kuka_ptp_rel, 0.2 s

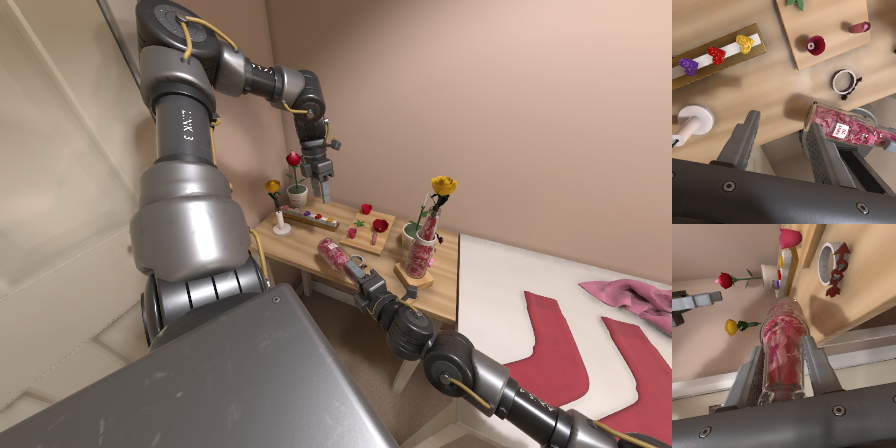R joints 63 -12 -103 90 6 -23 -34, 361 354 90, 12 97 -19, 13 -21 -97, 37. L joints -16 126 -3 100 -55 35 -68, 413 575 197, 5 -12 -99, -6 -99 11, 48. Torso joints 620. Base. Head 54 39. Camera 101 70 567, 46 63 -63, 81 -59 0

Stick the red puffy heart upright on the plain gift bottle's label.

R: PTP_REL {A1 -2.59, A2 -0.46, A3 -1.35, A4 -2.83, A5 2.66, A6 2.23, A7 -2.36}
R: GRIP(27.2)
L: PTP_REL {A1 -6.69, A2 0.48, A3 -1.91, A4 -5.66, A5 5.61, A6 0.95, A7 -17.84}
